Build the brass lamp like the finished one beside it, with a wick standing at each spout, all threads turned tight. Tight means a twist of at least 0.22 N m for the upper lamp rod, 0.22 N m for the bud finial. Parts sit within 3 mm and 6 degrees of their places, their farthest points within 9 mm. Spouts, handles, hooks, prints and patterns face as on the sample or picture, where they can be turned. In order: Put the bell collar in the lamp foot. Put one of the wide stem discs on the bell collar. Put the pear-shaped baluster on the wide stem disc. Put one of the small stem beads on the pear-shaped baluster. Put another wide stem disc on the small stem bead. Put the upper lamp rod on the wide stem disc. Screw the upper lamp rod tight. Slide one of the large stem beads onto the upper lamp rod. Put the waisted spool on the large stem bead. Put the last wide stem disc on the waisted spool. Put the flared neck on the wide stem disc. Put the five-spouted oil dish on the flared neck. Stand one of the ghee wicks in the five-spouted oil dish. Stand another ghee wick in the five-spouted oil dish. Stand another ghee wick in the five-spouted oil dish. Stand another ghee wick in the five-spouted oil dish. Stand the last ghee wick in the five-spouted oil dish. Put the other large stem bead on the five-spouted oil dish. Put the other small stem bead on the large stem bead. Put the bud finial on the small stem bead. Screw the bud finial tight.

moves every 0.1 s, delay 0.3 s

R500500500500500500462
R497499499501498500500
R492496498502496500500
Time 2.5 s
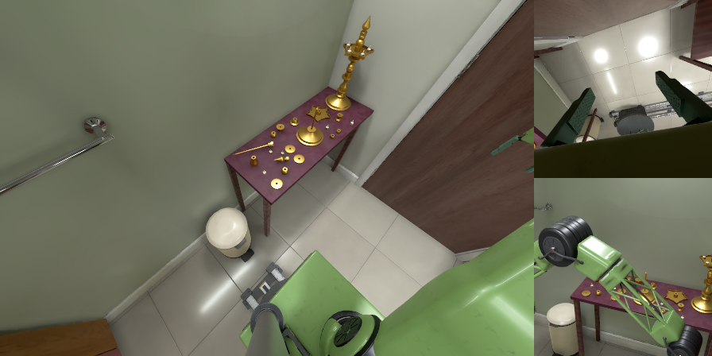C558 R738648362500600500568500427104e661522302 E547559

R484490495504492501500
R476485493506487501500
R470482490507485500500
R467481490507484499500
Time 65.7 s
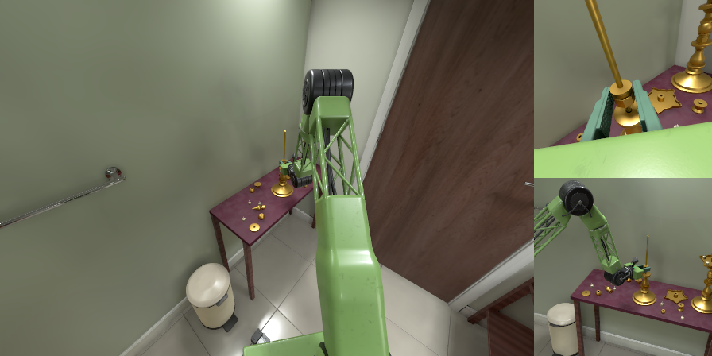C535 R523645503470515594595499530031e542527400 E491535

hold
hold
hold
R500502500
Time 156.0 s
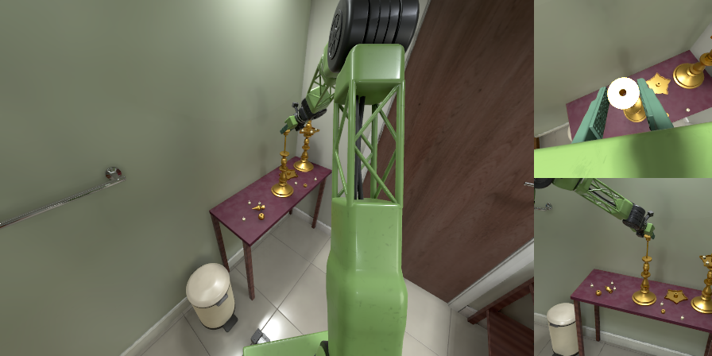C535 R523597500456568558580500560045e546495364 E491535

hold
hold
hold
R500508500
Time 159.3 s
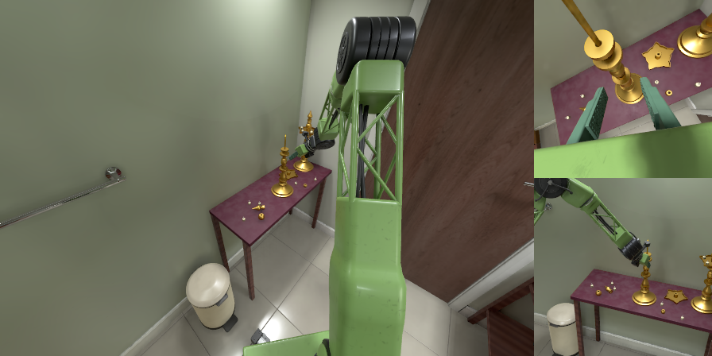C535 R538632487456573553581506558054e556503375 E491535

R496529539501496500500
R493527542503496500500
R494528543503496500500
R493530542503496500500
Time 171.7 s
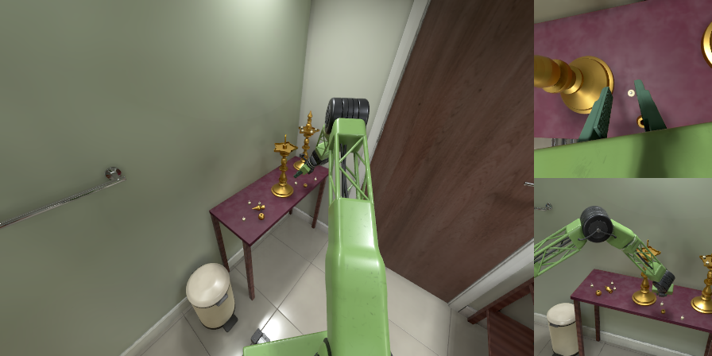C535 R546683515449580532554501584036e566549413 E491535

hold
hold
hold
hold
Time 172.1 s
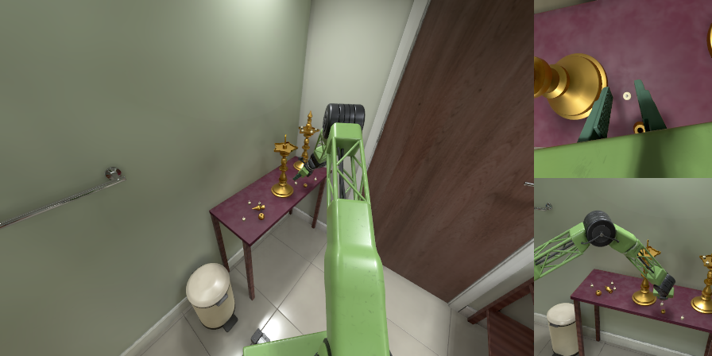C535 R546688516450580532554500584036e566554416 E491535

hold
R500499499
hold
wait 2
R500506500500500500487
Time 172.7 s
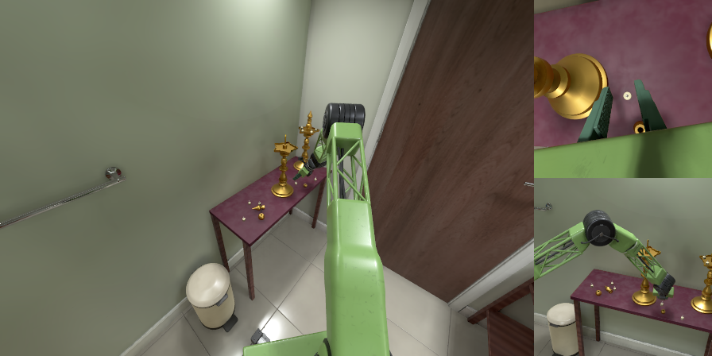C535 R546688516450580532554500584036e566554416 E491535

R500512500
R500519500
R500521500
R500519500
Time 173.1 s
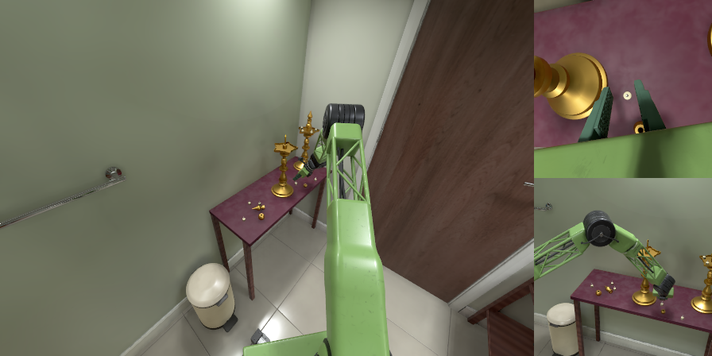C535 R546689516450580532554500584031e566554417 E491535

R500513500
R500505500
hold
hold
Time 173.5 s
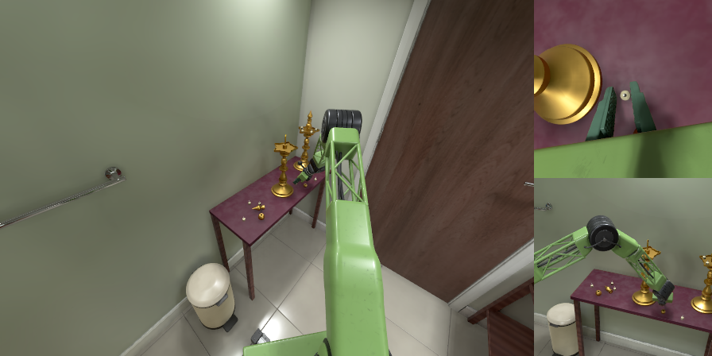C535 R546697516450580532554500584023e566560419 E491535

R500500500500500500490
hold
hold
hold
hold
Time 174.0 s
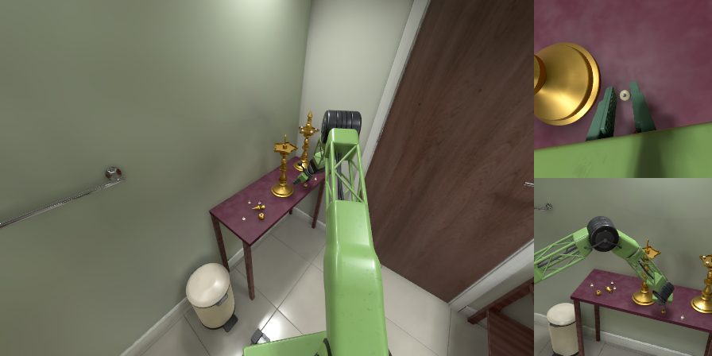C535 R546698516450580532554500584020e566561420 E491535

hold
R500492500
R501482499
R504468495
R506458492500500501500
R507451489
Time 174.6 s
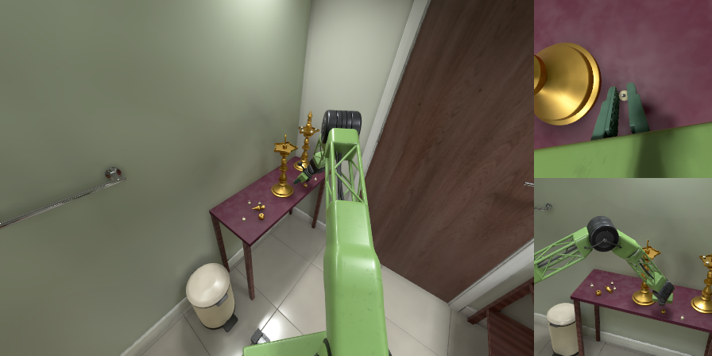C535 R546697516450580532554500584015e566560419 E491535

R508450488499500501500
R507448488499500501500
R505448489500499501500
R502447491
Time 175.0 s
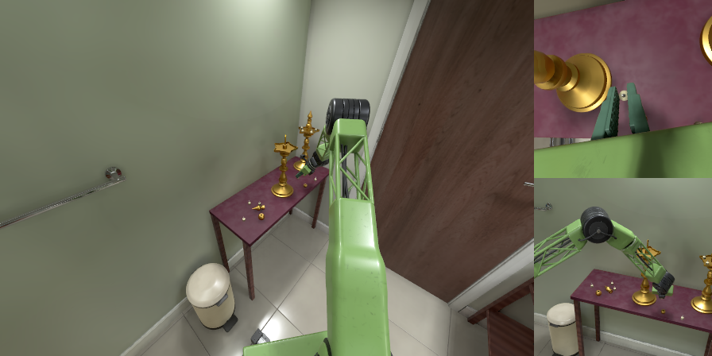C535 R549680513449580532554500584015e567547412 E491535

R500447494500498501500
R496447496501498501500
R493448498502498500500
R488448501502497499500
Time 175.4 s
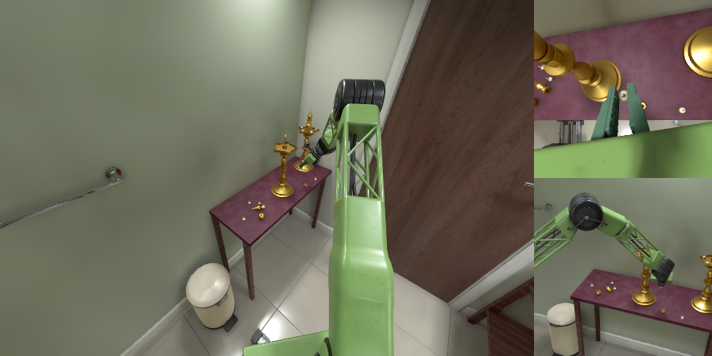C535 R551657508448579532554501584015e567532401 E491535

R484450505503496499500
R479452506503496499500
R475454506502496499500
R471465506500495499500
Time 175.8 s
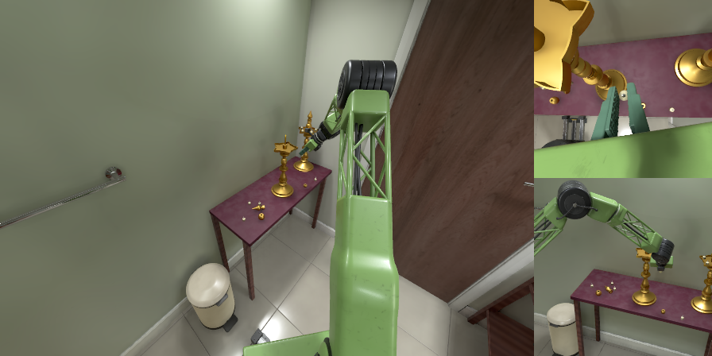C535 R548633507447579532551499586015e564520392 E491535

R469479505499494500500
R469497502498495500500
R474512500496496500500
R483517501
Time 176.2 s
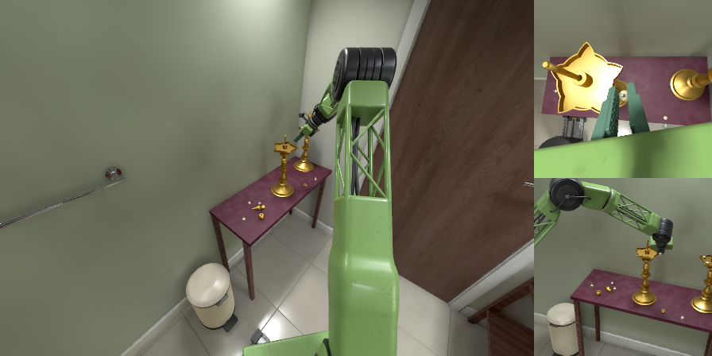C535 R537614510447579530545496589015e558514387 E491535

R493516500499499500500
R498509499
hold
hold
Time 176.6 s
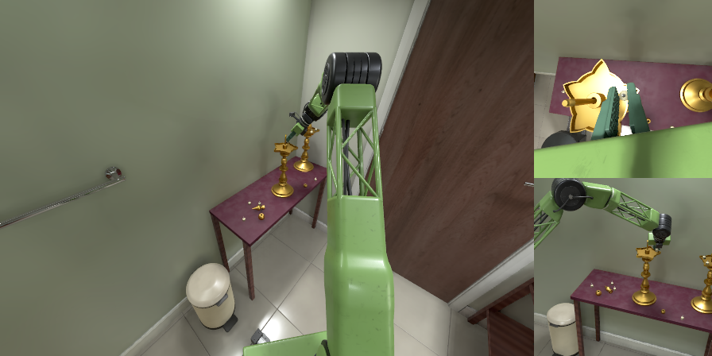C535 R526617510445580524539499592015e553517391 E491535

hold
R500500500500500500509
hold
hold
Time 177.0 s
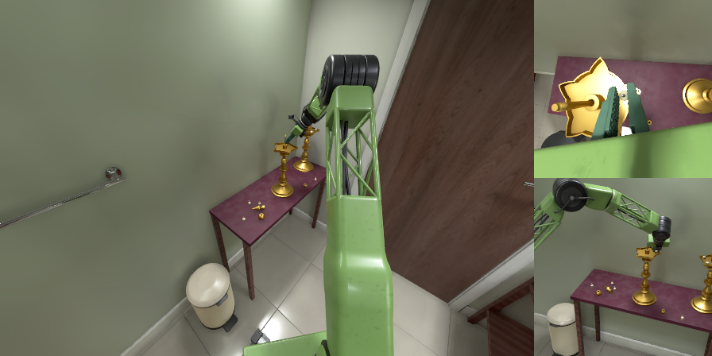C535 R526619510445580523539500592015e552518392 E491535

hold
R500499500
R500492500
R501485498
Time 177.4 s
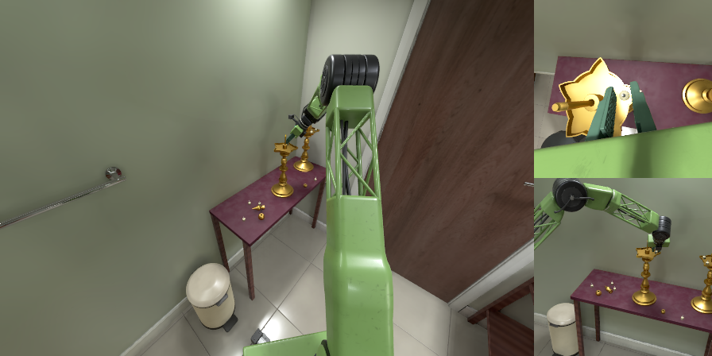C535 R526619510445580523539500592024e552518392 E491535

R506482492499501500500
R513483484499502499500
R521487473499504498500
R527493463498505498500
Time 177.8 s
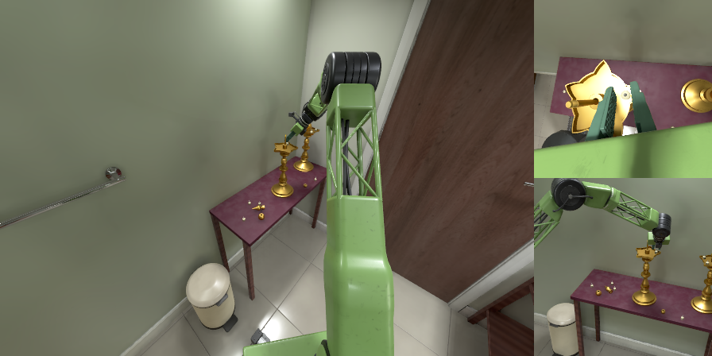C535 R526615510445580523539500592024e552517390 E491535

R528501457497505498500
R525506454497505498500
R518512452497504497500
R511519453495503497500
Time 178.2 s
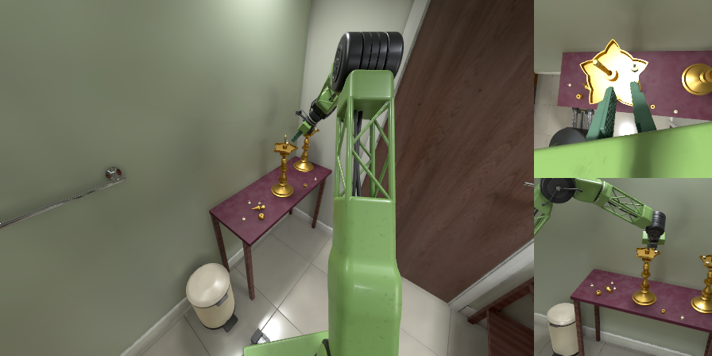C535 R536610497448582525545501589024e555508380 E491535

R502526455494502497500
R496532458494500497500
R488535462494499497500
R483538466493498497500
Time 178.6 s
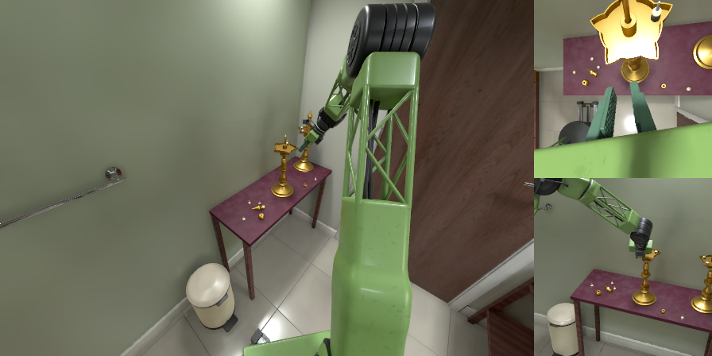C535 R543617476453585524550504586024e558498368 E491535

R479539469493497498500
R478540472494497498500
R477540473494496497500
R476539473494496497500
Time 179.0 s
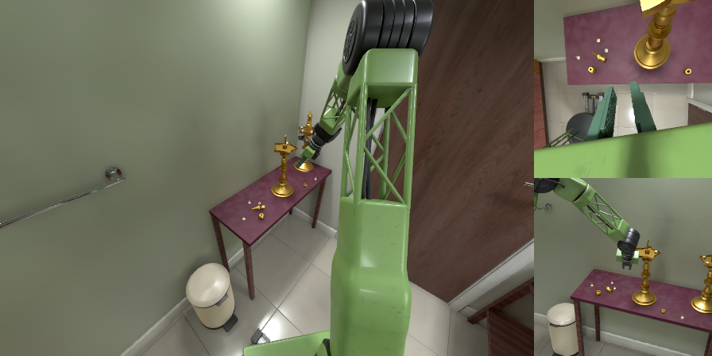C535 R537633460456589515549510587024e555497366 E491535

R476540474494496498500
R475540475494495498500
R474540479495495497500
R471540484497494496500
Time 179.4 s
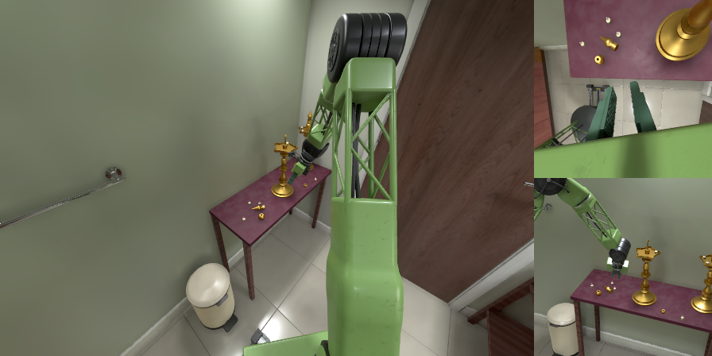C535 R526651447459591505545516588024e549501372 E491535

R468539492499493496500
R466537502500493496500
R465534513502493496500
R464529522505493497500
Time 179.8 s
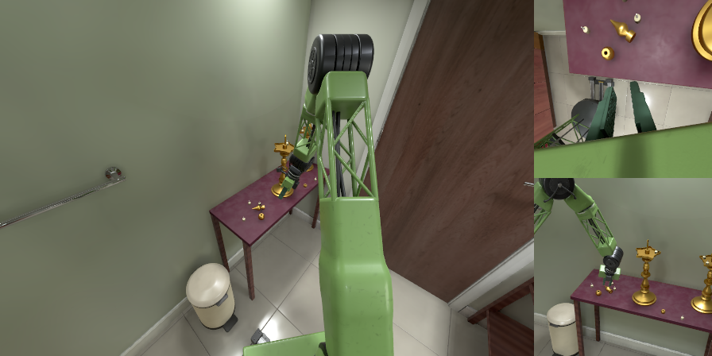C535 R514668439463593496538519591024e541508382 E491535

R465524529507494497500
R467519534508495498500
R471514535507496498500
R476510533507497499500
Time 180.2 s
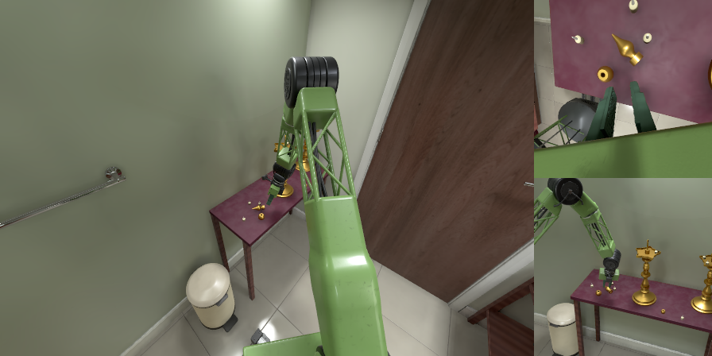C535 R499682446469595497529513595024e527519392 E491535

R482506524506498500500
R490503516504499500500
R496501508502499500500
hold
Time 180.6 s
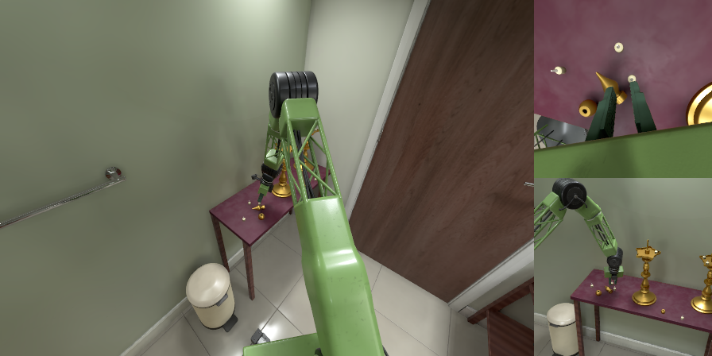C535 R487689460471596504523503597024e517528398 E491535

hold
R500505500
R500512501
R500519501
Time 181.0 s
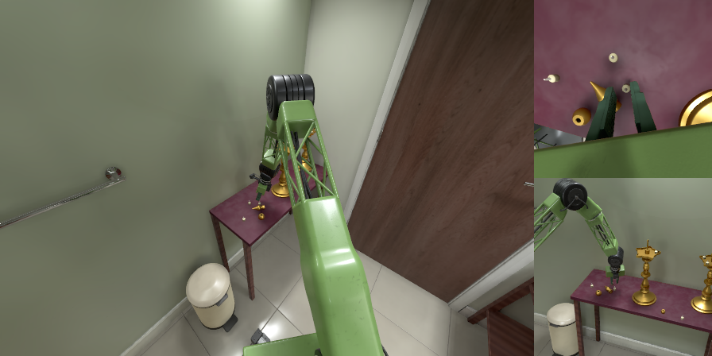C535 R485689463471596506522500598024e515530400 E491535

R500521500
R500518500
R500512500
R500505500
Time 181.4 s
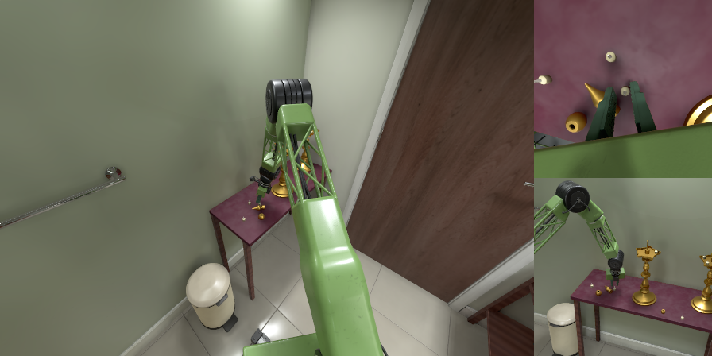C535 R485695463471596507522500598024e515534402 E491535

hold
hold
R500500500500500500490
hold
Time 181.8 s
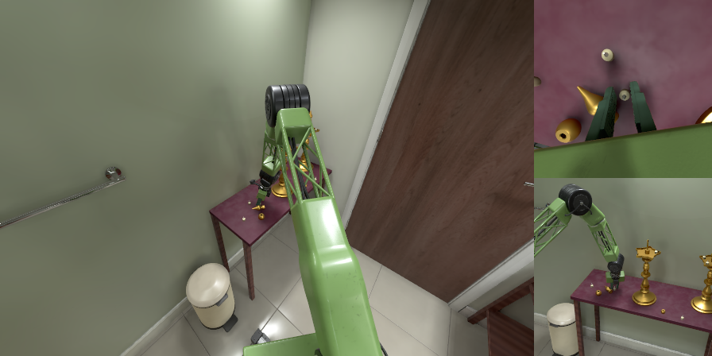C535 R485700463471596506522500598024e514538405 E491535

hold
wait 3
R501492500501501500500
R502482501502502500500
R504469503505504501500
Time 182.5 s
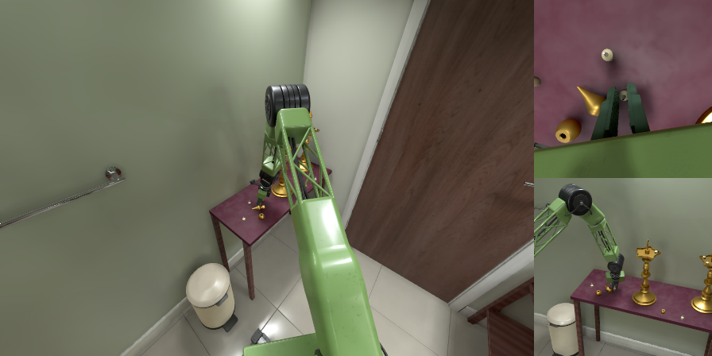C535 R485700463471596506522500598015e514538405 E491535

R507461507508508501500
R511457509511510500500
R513458509512511499500
R514463508511511499500
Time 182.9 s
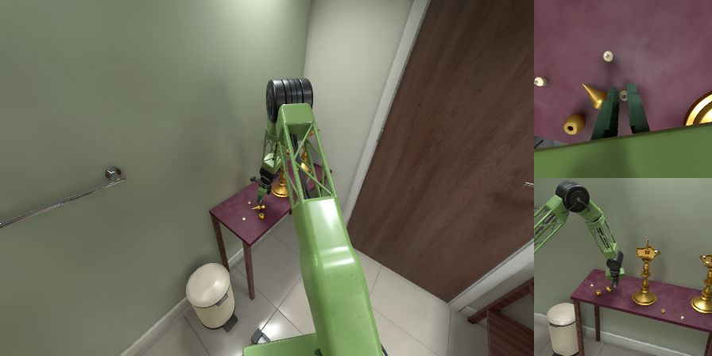C535 R486692464471595511525496597015e515532400 E491535

R513467507509510498500
R511470507508509497500
R510470506507508496500
R511470506506508496500
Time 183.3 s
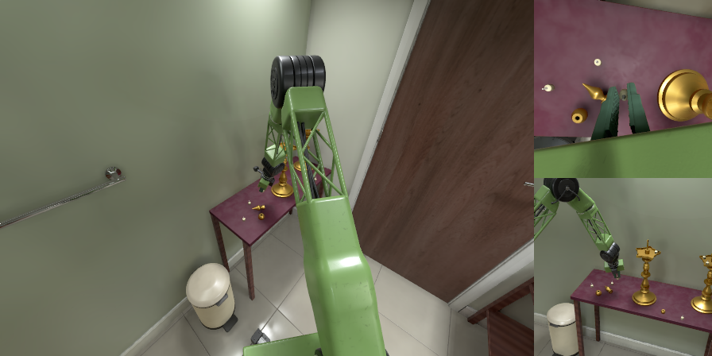C535 R491674468475592531540480589015e518517389 E491535

R511470506506509496500
R511473505505509496500
R510475504504508496500
R509476504502507497500
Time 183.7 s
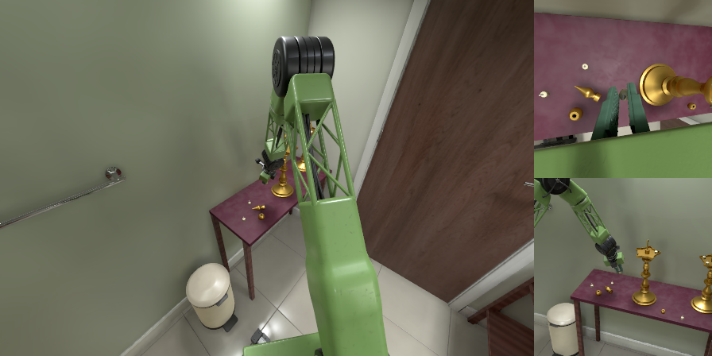C535 R496661471484589544550469581015e519509380 E491535

R509475503501507497500
R510476504501507497500
R511472505501509497500
R512468504500510498500
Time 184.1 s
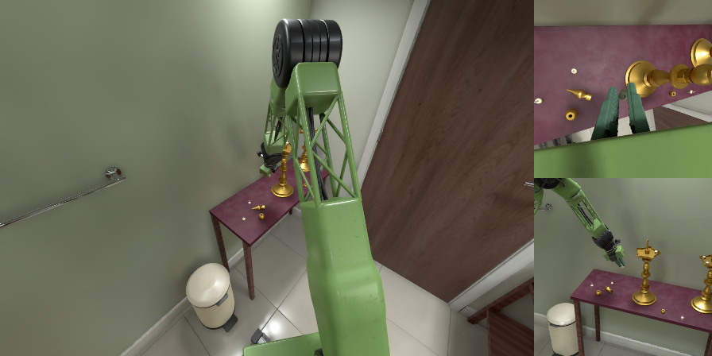C535 R500649472494586551558461572015e519502372 E491535

R512470505500510498500
R512470505499510499500
R511470506497510501500
R511472508496510503500
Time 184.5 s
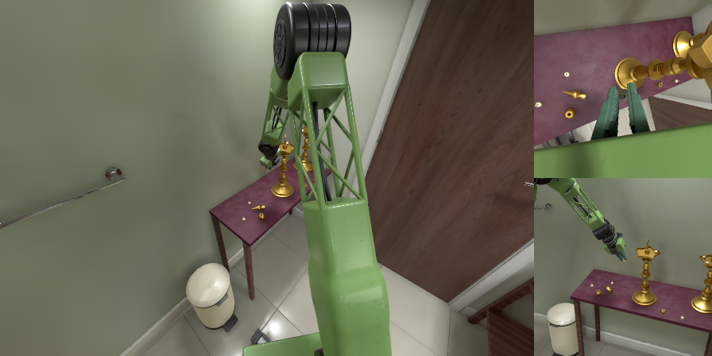C535 R505637474504585552565458564015e520497366 E491535

R510474509495510504500
R509477511494509506500
R508479514493508508500
R506485518492507511500
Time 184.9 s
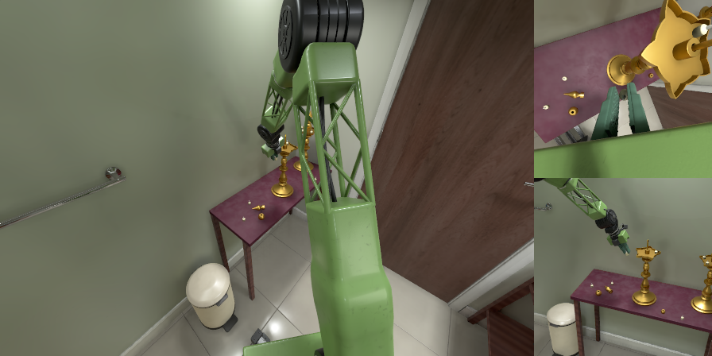C535 R510624477511587548574461555015e522494361 E491535

R503492522491506514500
R500500525492504515500
R498507524493502513500
R498512517495501509500
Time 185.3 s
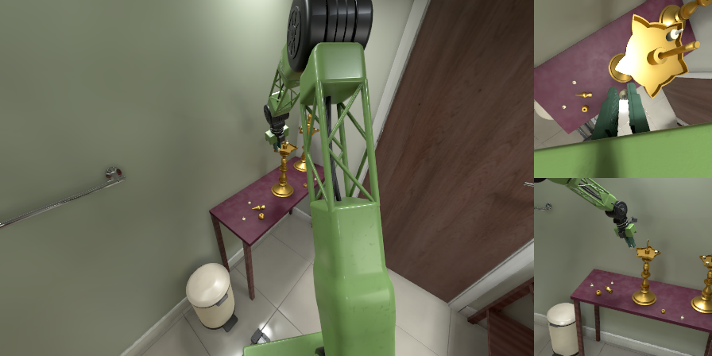C535 R514615483505593537585476548015e526495363 E491535

R499516509498500505500
R499510503500500502500
R500505501
hold
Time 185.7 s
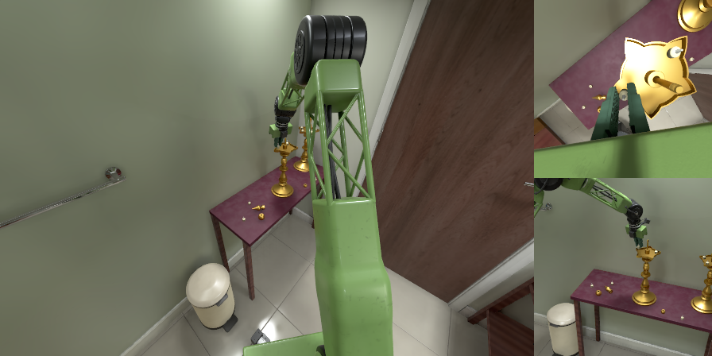C535 R513618492489596526589498546015e531502374 E491535

hold
R500500500500500500505
hold
hold
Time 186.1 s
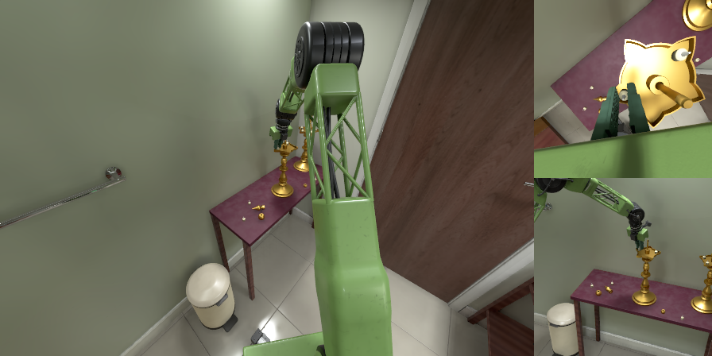C535 R513620493487596526589499546015e531504376 E491535

hold
hold
R500494500
R499486500
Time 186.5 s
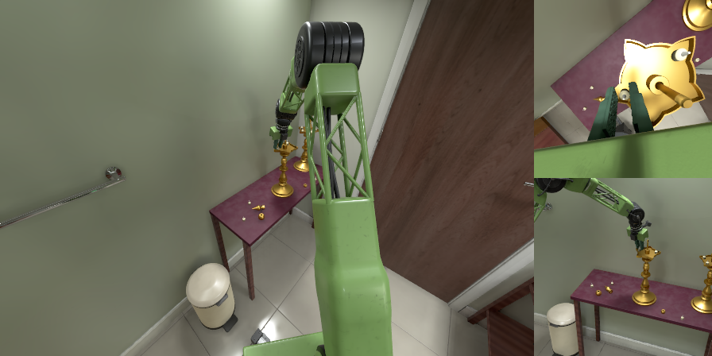C535 R513620493487596526589499546020e531504376 E491535

R493483499501500500500
R484486499503500501500
R472496497505500501500
R461506495508501501500
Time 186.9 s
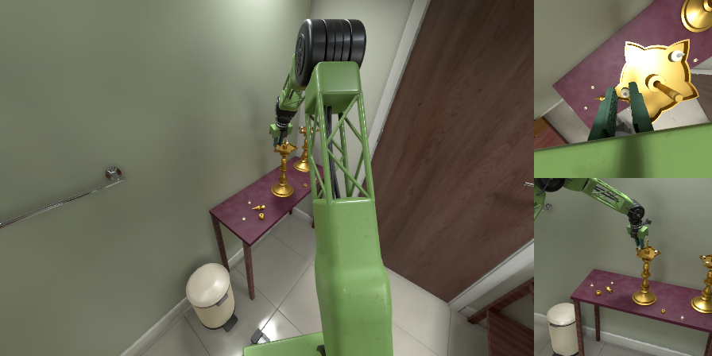C535 R512616493487596527589499546020e531503375 E491535

R456518492509502501500
R458526489508502502500
R463535487507502502500
R470541486507503502500
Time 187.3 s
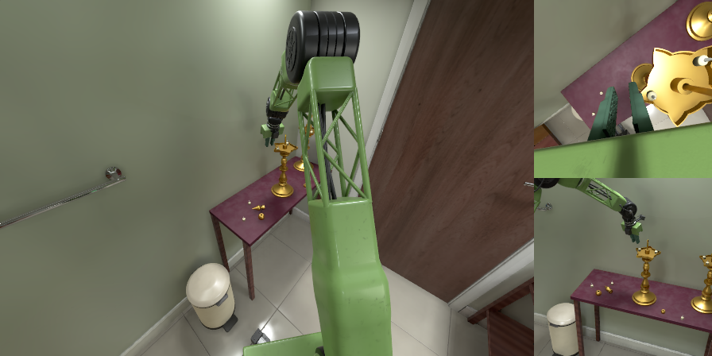C535 R499616491486593535589496545020e526500371 E491535

R476544485506503502500
R481546484504503503500
R486549484503503503500
R489549484503503502500
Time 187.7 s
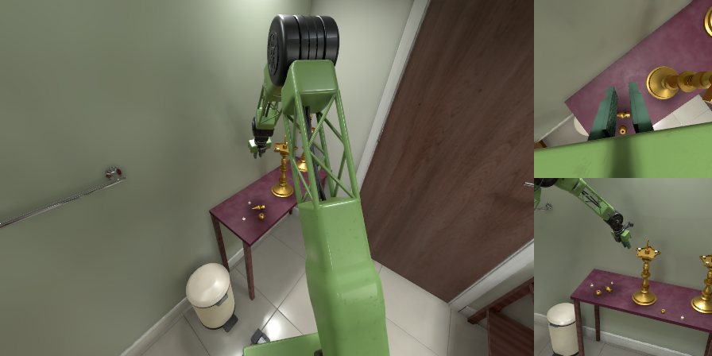C535 R484632486485588546591494540020e516502371 E491535

R490549484502503502500
R490549484502503502500
R490549484503503503500
R490548484503503503500
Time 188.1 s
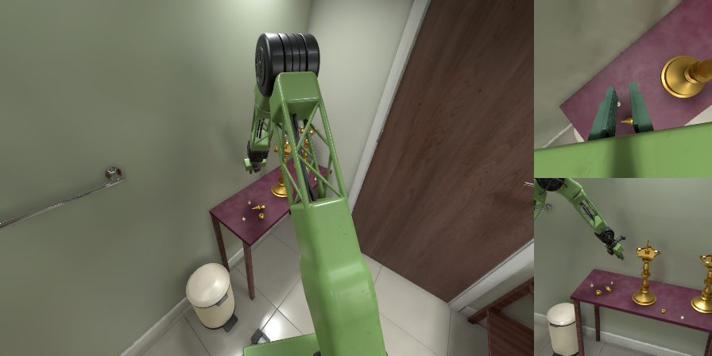C535 R478654479484585551593496536020e509508377 E491535

R491545486502502502500
R492541487502502502500
R494531490502502502500
R496520494
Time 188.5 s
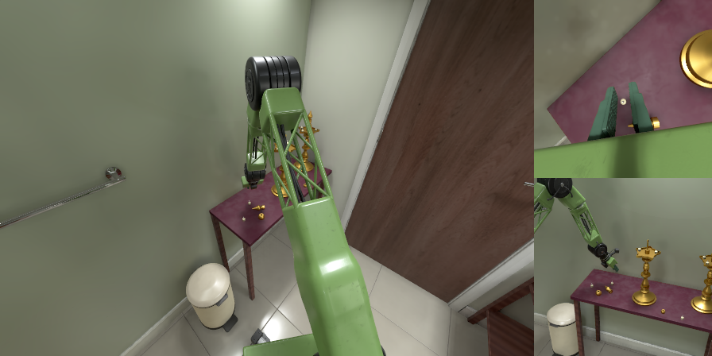C535 R473675472484582555595498531020e502519386 E491535

R498510496500500501500
hold
hold
hold
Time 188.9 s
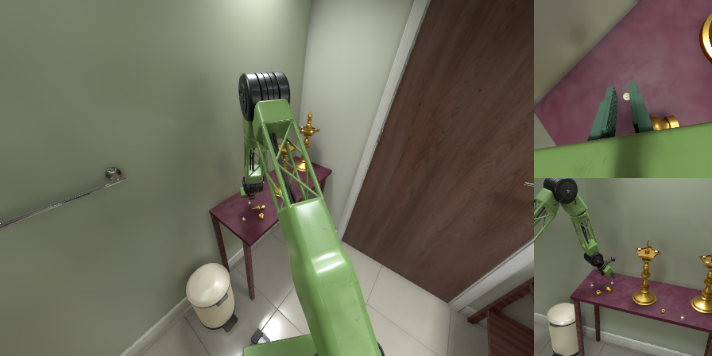C535 R471687468483580557596499529020e496528392 E491535

R500501500500500500504
hold
hold
R500504500
R500509500
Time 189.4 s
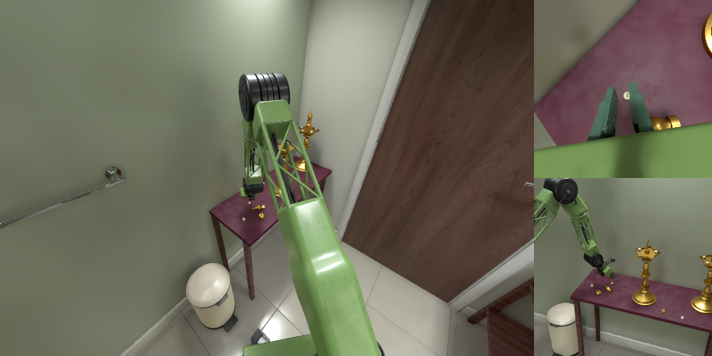C535 R471688468482580557596500530020e496529393 E491535

R500516500
R500521500
R500520501
R500514500
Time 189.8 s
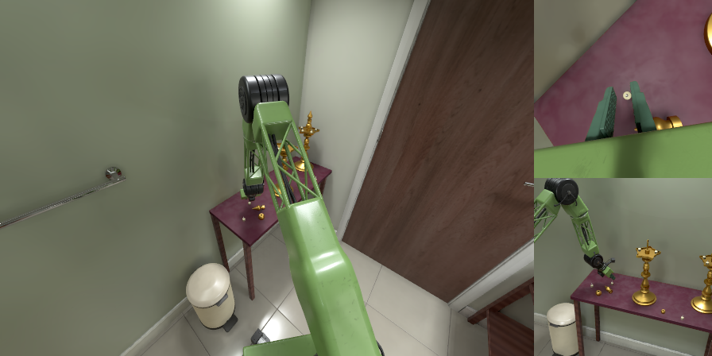C535 R471690468482580557596500530024e496530394 E491535

R501507500
R500503500
hold
hold
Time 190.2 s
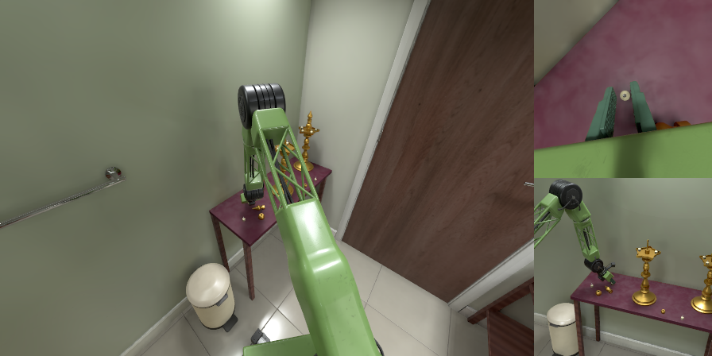C535 R471698468482580557596500530024e494537398 E491535

R501499500500500500490
hold
R500500500
R499501500500500500497
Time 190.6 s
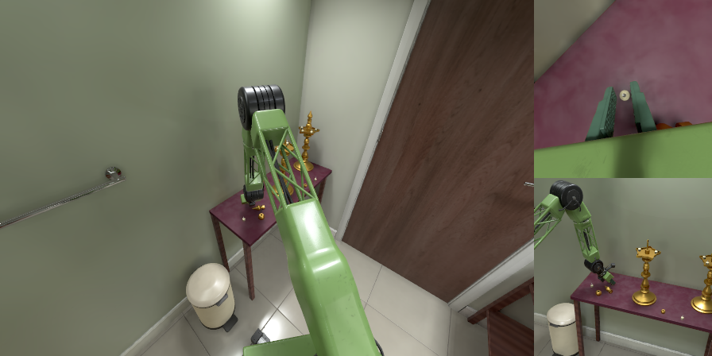C535 R471698468482580557596500530024e494537399 E491535

hold
hold
R500500500500500500496
R500500500500500500509
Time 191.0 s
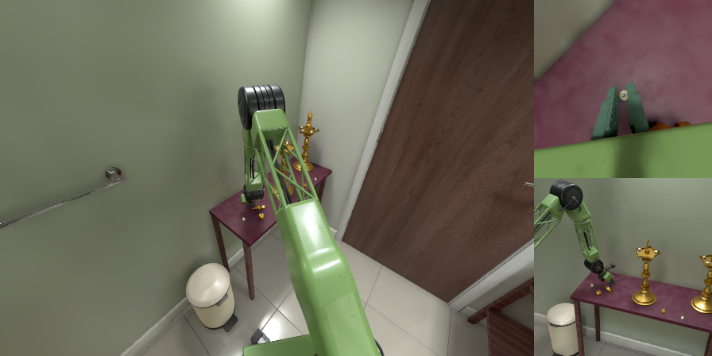C535 R471698468482580557596500530014e494537399 E491535

hold
hold
hold
hold
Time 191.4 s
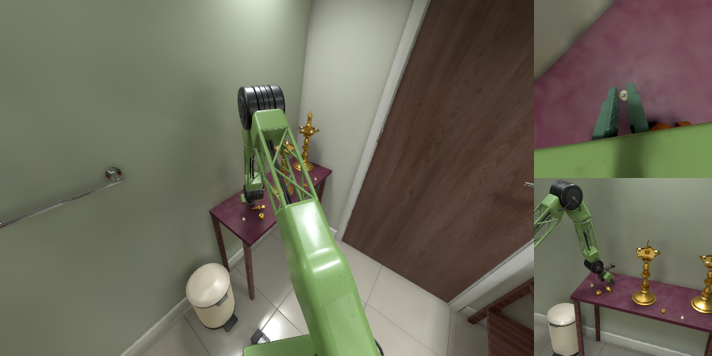C535 R471698468483580557596500530014e494537399 E491535

R501492501
R502481502
R506467505499502502500
R510458509498503503500
R513451513498504504500
R514450515499505504500
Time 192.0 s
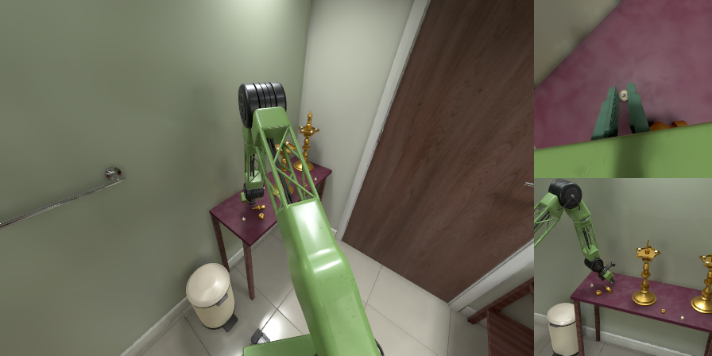C535 R471694468482580557596500530015e495534397 E491535

R516450516499505503500
R517450516499505503500
R517449516500505502500
R517450517500505501500
